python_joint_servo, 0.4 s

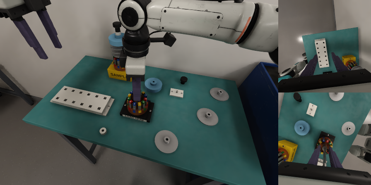R joints 99 5 -92 80 99 -90 163, 454 38 111, 0 0 -100, -100 -4 0, 34. L joints 114 47 -97 74 103 -104 -74, 524 340 228, 0 0 -100, 98 -19 0, 60. Torso joints 345. Base. Head 5 49. Camera 148 6 462, 66 5 -75, 8 -100 0
right.servo_j([1.727, 0.082, -1.613, 1.395, 1.727, -1.570, 2.838])
right.gripper.move(0.034)
left.servo_j([1.987, 0.824, -1.701, 1.290, 1.794, -1.819, -1.291])
left.gripper.move(0.060)
torso.move(0.345)
base.move(0.000, 0.000, 0.000)
head.move(0.081, 0.849)

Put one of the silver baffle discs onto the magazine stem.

right.servo_j([1.884, 0.055, -1.506, 1.284, 1.850, -1.734, 2.790])
left.servo_j([1.986, 0.825, -1.701, 1.292, 1.794, -1.817, -1.290])
